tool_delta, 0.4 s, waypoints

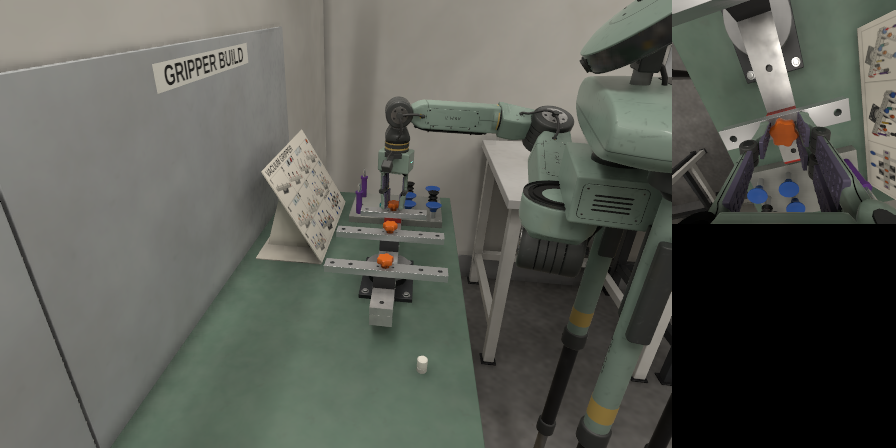R 154 490 1106, 0 100 0, -90 0 43, 33. Base. Camera 644, -1 45 89, 100 1 0

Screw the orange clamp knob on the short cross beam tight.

R499500500500500611492 B500500500
